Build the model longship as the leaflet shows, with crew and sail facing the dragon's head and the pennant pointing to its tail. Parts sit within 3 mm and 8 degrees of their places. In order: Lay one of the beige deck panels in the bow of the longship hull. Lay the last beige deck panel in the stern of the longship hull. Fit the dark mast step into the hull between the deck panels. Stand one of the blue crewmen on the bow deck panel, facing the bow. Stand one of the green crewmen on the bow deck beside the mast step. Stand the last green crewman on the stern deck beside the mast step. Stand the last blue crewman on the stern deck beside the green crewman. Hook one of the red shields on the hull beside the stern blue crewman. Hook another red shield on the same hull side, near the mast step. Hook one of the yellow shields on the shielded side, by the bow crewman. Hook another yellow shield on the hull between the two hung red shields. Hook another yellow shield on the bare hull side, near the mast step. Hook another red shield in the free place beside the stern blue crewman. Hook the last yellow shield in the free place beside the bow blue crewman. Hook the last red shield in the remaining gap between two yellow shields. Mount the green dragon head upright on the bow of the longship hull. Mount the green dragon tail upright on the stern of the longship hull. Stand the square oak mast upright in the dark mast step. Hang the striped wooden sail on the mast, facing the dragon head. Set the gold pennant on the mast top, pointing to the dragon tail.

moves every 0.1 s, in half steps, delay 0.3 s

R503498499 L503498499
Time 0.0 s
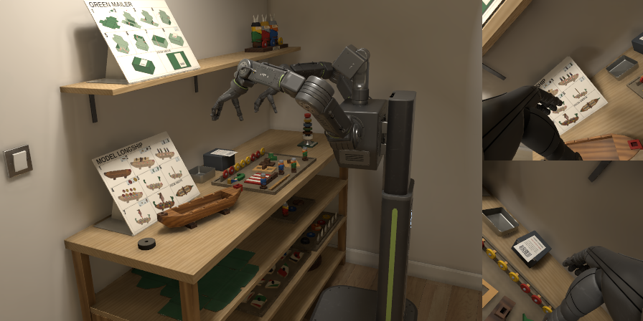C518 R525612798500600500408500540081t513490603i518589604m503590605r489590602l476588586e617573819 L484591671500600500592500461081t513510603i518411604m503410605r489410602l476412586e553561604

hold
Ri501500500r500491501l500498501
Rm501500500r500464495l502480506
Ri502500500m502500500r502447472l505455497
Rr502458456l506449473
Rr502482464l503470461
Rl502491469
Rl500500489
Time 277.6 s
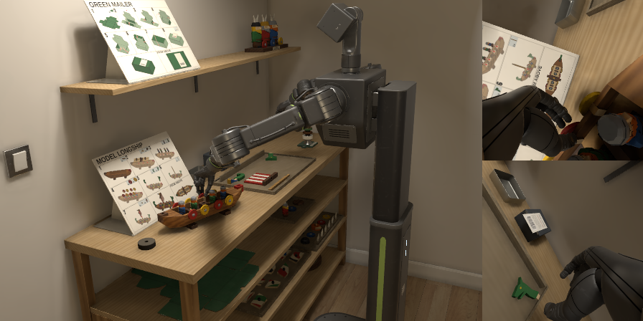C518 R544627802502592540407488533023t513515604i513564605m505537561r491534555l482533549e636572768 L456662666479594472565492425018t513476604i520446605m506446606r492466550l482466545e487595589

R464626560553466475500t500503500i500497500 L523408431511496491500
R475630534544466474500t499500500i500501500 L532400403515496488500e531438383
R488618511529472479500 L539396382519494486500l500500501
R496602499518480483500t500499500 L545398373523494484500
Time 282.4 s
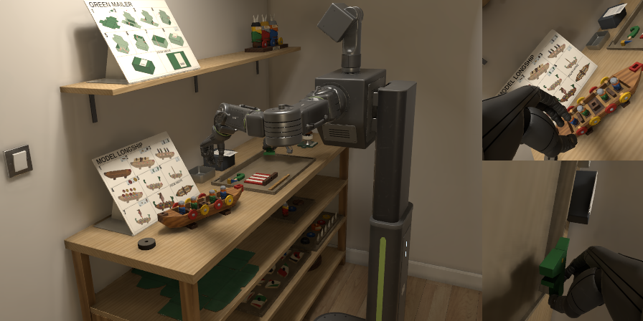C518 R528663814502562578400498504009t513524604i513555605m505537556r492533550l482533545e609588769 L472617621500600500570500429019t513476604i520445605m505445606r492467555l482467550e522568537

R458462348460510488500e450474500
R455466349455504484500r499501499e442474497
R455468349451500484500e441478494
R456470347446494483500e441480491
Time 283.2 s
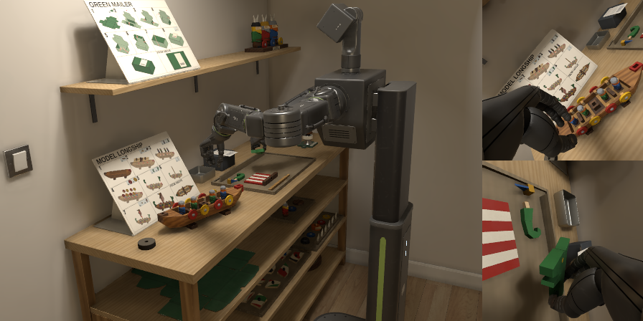C518 R514652761518590539402516508010t513524604i513555605m505538553r491535548l482534544e594580769 L472617621500600500570500429019t513476604i520445605m505445606r492467555l482467550e522568537

R457480350431464492500
R457482350429458498500
R457484350427456504500
R457486350426452510500
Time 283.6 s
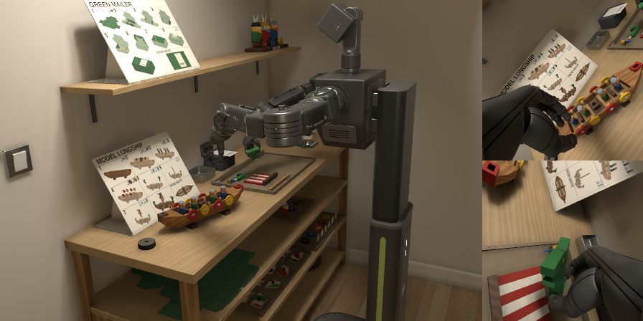C518 R506648734522597507404523484010t513524604i513555605m505538553r491535548l482534544e585580766 L472618621500600500570500429019t513476604i520445605m505445606r492467555l482467550e522568537

R457488353425452514500
R459492361428454521500r500501499l500501499
R464496374431460523500e455594431
R471502393440466525500e463590427
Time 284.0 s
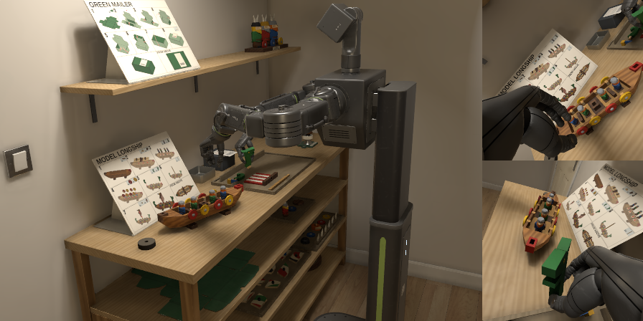C518 R499646707522593472413506451010t513524604i513555605m505538553r491535548l482534544e576590760 L472617621500600500570500429019t513476604i520445605m505445606r492467555l482467550e522568537

R476510414452474521500e466576429
R487522445470484516500e478558444
R495530475 L504498501
R502524494
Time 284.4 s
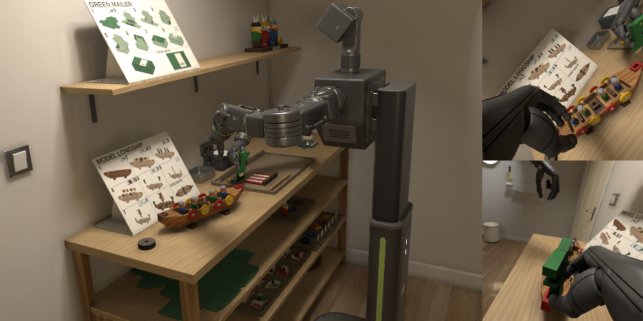C518 R493645686521581445428474436010t513524604i513555605m505538553r491536548l482535543e569605748 L472618621500600500570500429019t513476604i520445605m505445606r492467555l482467550e522568537

hold
hold
hold
hold
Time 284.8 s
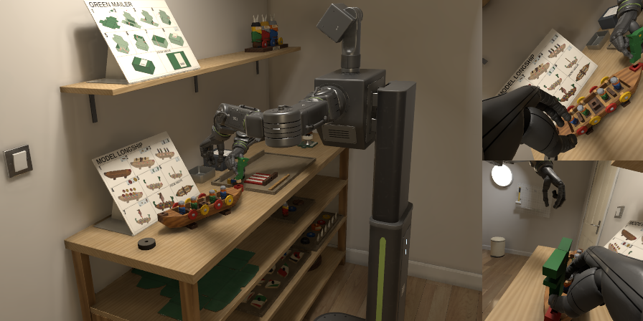C518 R492649683519578440431468435010t513524604i513555605m505538553r491536548l482535543e568610743 L472617621500600500570500429019t513476604i520445605m505445606r492467555l482467550e522568537

R500502500499500497500
R499506502
R499510502499500497500
R499510502499502497500
R501508503
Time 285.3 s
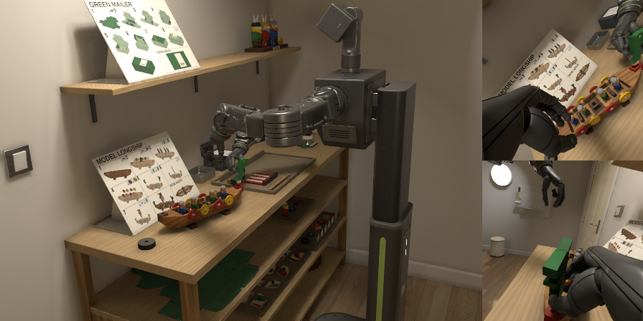C518 R491650683520578440430468435010t513524604i513555605m505538553r491536547l482535543e568610743 L472618621500600500570500429019t513476604i520445605m505445606r492467555l482467550e522568537

R502504501
R502504501
R503506499
R503508499
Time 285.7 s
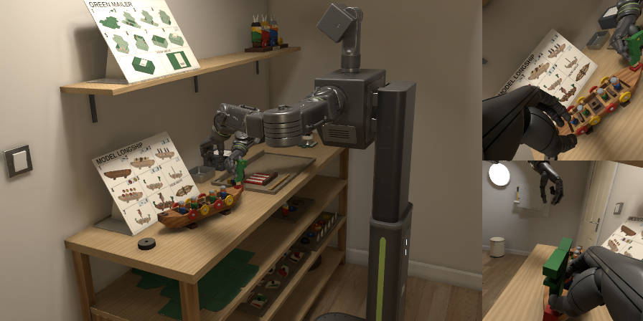C518 R491652683521577440429469436010t513524604i513555605m505538553r491536547l482535543e567611742 L472618621500600500570500429019t513476604i520445605m505445606r492467555l482467550e522568537

R503508499
hold
hold
hold
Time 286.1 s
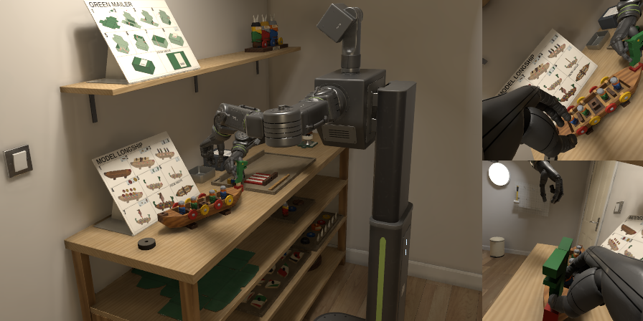C518 R491653683521577440429469436010t513524604i513555605m505538553r491536547l482535543e567611741 L472617621500600500570500429019t513476604i520445605m505445606r492467555l482467550e522568537

R503498502
hold
hold
hold
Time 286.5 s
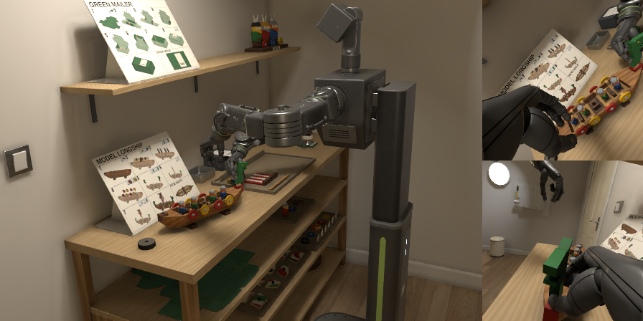C518 R491653683521577440429469436010t513524604i513555605m505538553r491536547l482535543e567612741 L472618621500600500570500429019t513476604i520445605m505445606r492467555l482467550e522568537

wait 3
R503506502500498500500
R503512502499498502500t499507499
R504516501
R503512499
hold
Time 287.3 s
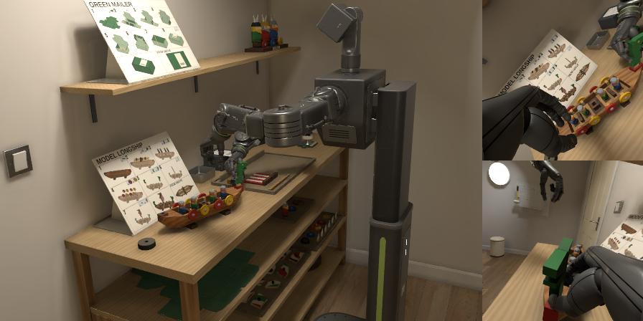C518 R491654683521577440430469436010t513524604i513555605m505538553r491536547l482535543e567612740 L472618621500600500570500429019t513476604i520445605m505445606r492467555l482467550e522568537

R502502501
hold
hold
hold
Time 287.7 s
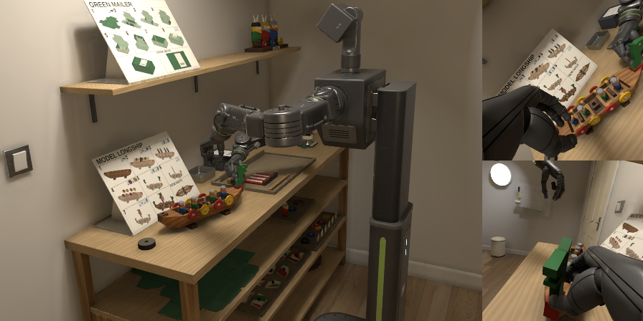C518 R491656683521577440430468436009t512524604i513555605m505538553r491536547l482535543e567613740 L472617621500600500570500429019t513476604i520445605m505445606r492467555l482467550e522568537

Lt499503501i500495501m500503498
Lt499514502i498484502m499513488
Lt499525501i497473500m500519472
Lt500529498i494473497m501515467
Lt501521497m501505474
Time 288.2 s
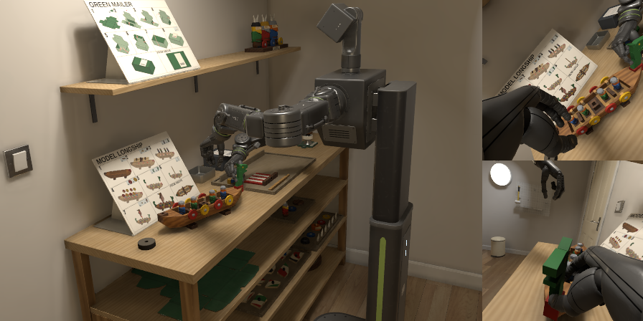C518 R491656683521577440430468436009t513524604i513555605m505538553r491536547l482535543e567613740 L472618621500600500570500429024t512481605i519438607m504450601r492467555l482467550e522568537

hold
Lm500500495
Li499499500m500499496
hold
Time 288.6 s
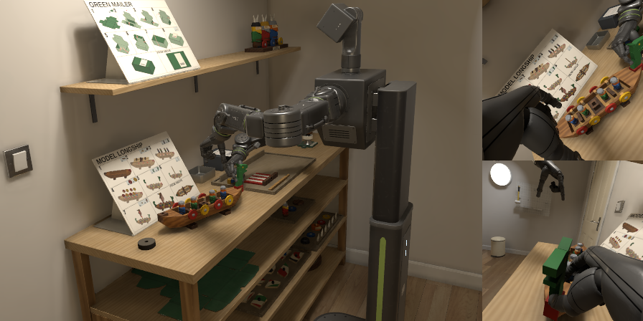C518 R491656683521577440430468436009t513524604i513555605m505538553r491536547l482535543e567613740 L472618621500600500570500429058t513509604i514412604m505464566r492467555l482467550e522568537

hold
Rt500505499i500495499 L513498485491506496500t500493501i500502501
Rt500502500i500498500 L525500464481514492500t500487501i500507501
Rt500499500i500501500 L540500438468524486500t500485501i500512501
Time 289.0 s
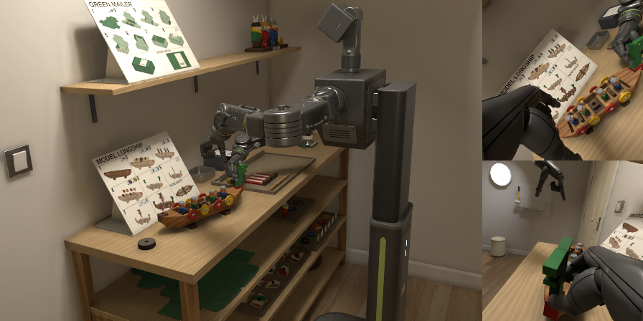C518 R491656683521577440430468436009t513524604i513555605m505538553r491536547l482535543e567613740 L472618621500600500570500429060t513510603i513412604m505463562r492467555l482467550e522568537

Rt500499500i500501500 L552500417460532480500t500487500i500512500
Rt500498500i500502500 L565500397455542474500t500487500i500512500e542494480
Rt500497500i500502500 L575500382453550466500t500492500i500512500e546488483
Rt500493500i500505500m500500501r500500501l500499501 L582502372456556461500t500494500i500511500e552468484
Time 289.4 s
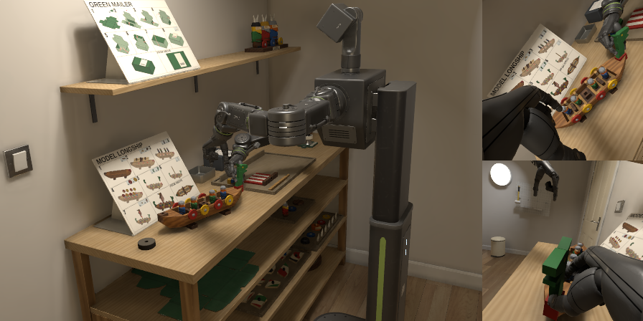C518 R491656683521577440430469436012t513523605i513557605m505538553r491536547l482535543e567613740 L478618611506599485561484422039t513495605i513424605m505463562r492467555l482467550e526567534

R503496502m500499504r500499504l500500502 L582502367463560455500i500505500e554438488
R500486510m500500505r500499503l500499503 L582502365469560453500i500503500e557414495
R497470519m500500505r500498503 L582502365478560451500t500497500e550400508
R494440523m500500505r500498503l501498504 L582500365485558451500i500505499l500500499e545390519
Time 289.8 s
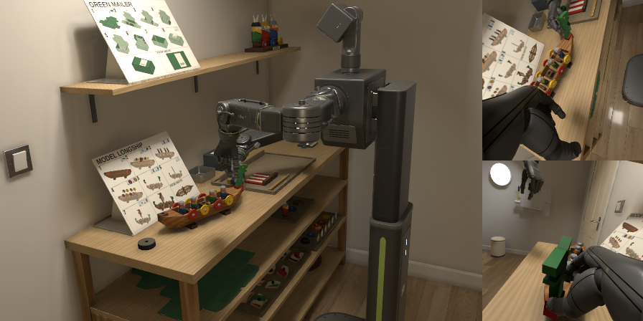C518 R491656683521577440430469436019t513517605i513561605m505537555r491535549l481535544e567613739 L491618589516589457528454416023t513486605i513437605m505463562r492467555l482467550e536562531

R495412521 L584500366492556451500t500499500i500501500l501500500e534384532
R503382517r500500502 L583498363499554451500t500497500i500503500l501500500e521386543
R516366523497504498500l500500502 L583498363504550452500t500499500i500499500l500500501e503394553
R547384551490516493500r500501501 L581498362510548453500e486406556
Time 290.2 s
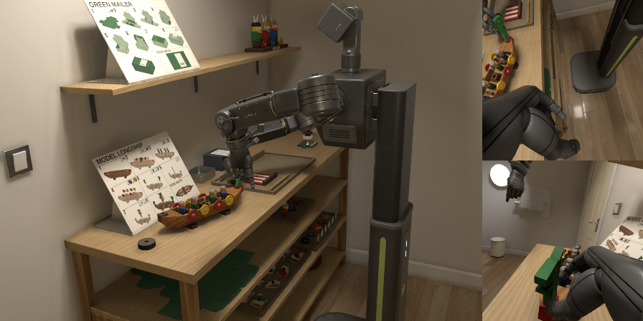C518 R490648687521577440430469436021t513516605i513562605m505537561r492533553l482533548e567609743 L505618565522578442484444419019t513483605i513440605m505463562r492467555l482467550e546543533

R579414587485530487500 L584498361516546455500e469422556
R604446614486542485500r500501501 L584498361521542459500e456440555
R613464625492548483500r500500501 L584496361524540461500e443460548
R618472626503554481500 L582496365525536464500l500500499e438480538
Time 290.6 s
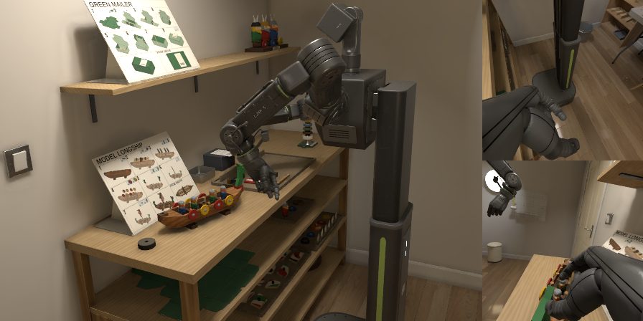C518 R495628694518574435424469443021t513516605i513562605m505537562r492534555l482533550e576601755 L518619541525575439447458426019t513482605i513439605m505463562r492467555l482467551e545527542

R616476625513556480500 L576496370526532469500e449500519
R616478622525558478500 L566498385524528475500e472514498
R617480620536558476500 L557498398521524480500e491522484
R617482620544556474500 L547498420517520485500e501522481
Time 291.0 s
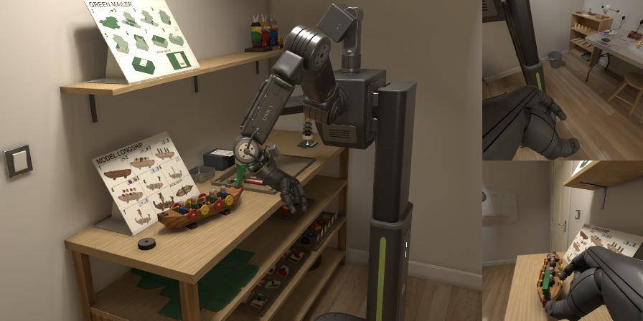C518 R514622716504573432407477470021t513516605i513562605m505537562r492534555l482533550e606592768 L532618518529578445425483436019t513482605i513439605m505463562r492467555l482467550e537522549

R614484621551554474500 L537498438512514489500
R609486617557548476500 L525500464507510493500
R601488612561542478500 L511500483
R590490599557534483500
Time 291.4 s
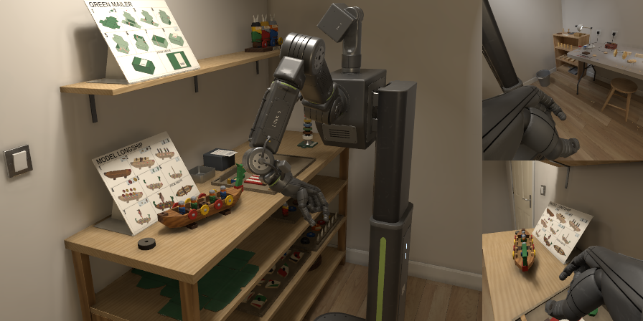C518 R534619737495587452400494500021t513516605i513562605m505537562r492534555l482533550e633577769 L541618503531582451417498444019t513482605i513439605m505463562r492467555l482467550e536526546

R577492586552526487500
R562494569544518491500
R549496552536512493500
R532500531
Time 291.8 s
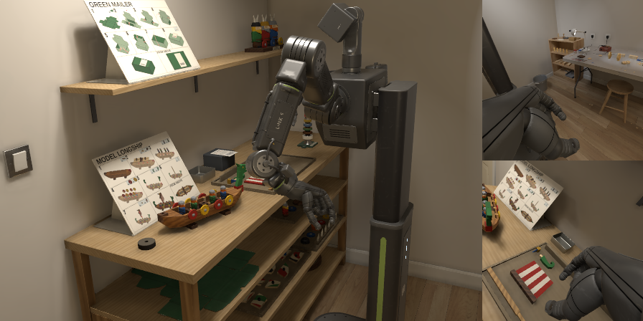C518 R550618755497599484402501521021t513516605i513562605m505537562r492534555l482533550e648570763 L542618501531582452416500446019t513482605i513439605m505463562r492467555l482467550e536526545

R516500516
hold
hold
hold
